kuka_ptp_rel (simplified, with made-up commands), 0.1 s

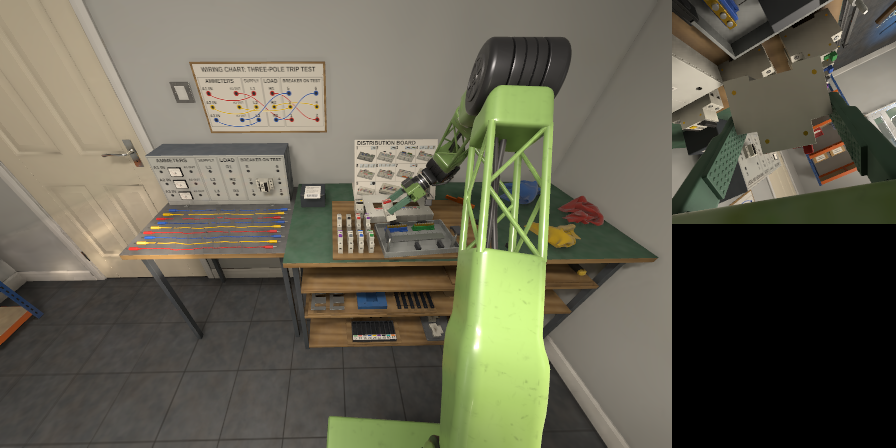R joints 10 42 98 48 73 54, 831 37 149, -18 75 -64, -98 -5 21, 80. Torso joints 581. Base. Head 3 38. Camera 26 200 694, 78 4 -62, 6 -100 0

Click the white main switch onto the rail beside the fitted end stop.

PTP_REL {A1 1.76, A2 1.03, A3 1.44, A4 1.98, A5 1.96, A6 -6.43}
GRIP(63.7)
